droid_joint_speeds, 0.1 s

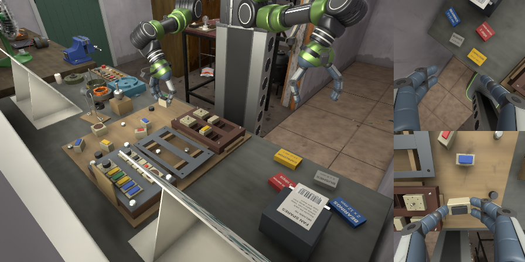R joints -8 -21 111 39 -82 100, 330 -118 110, 0 -1 -100, -8 -100 1, 38, tips 0 -28 145, 12 28 147, -12 28 146. L joints 64 -28 134 33 -114 54, 231 396 216, 17 27 -95, 39 -90 -19, 80, tips 0 49 146, 12 -48 147, -12 -48 147. Torso joints 841. Base. Camera 941 479 558, -66 -48 -59, -57 82 -3

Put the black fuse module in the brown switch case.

[-0.68, 0.27, -0.21, 0.01, -0.60, -0.61, 0.81, 0.000, 0.000, 0.000, 0.000, 0.000, 0.000, 0.000, 0.000, 0.000, 0.00, 0.00, 0.00, 0.00, 0.00, 0.00, 0.37, 0.000, 0.000, 0.000, 0.000, 0.000, 0.000, 0.000, 0.000, 0.000, 0.000, 0.000, 0.000, 0.00]
